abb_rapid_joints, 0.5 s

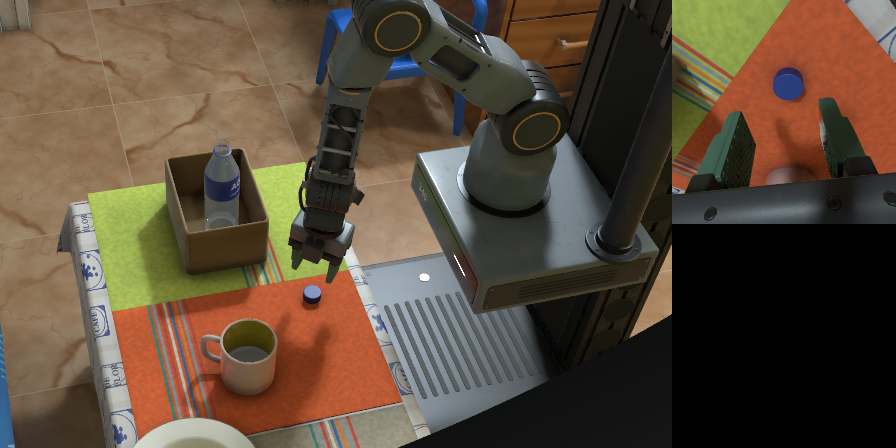R joints 4 44 132 -69 2 15, 368 -29 516, 5 -4 -100, -77 63 -6, 53. Torso joints 275. Camera 807 1125 1897, -26 -64 -72, -95 29 8
MoveAbsJ [4.2,44.2,132.3,-69.4,2.0,14.5], vmax, fine, tool0;
g_MoveTo 53.1;
Set_torso [274.8];

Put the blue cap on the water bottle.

MoveAbsJ [5.0,46.3,130.7,-1.7,2.4,-48.8], vmax, fine, tool0;
Set_torso [268.9];
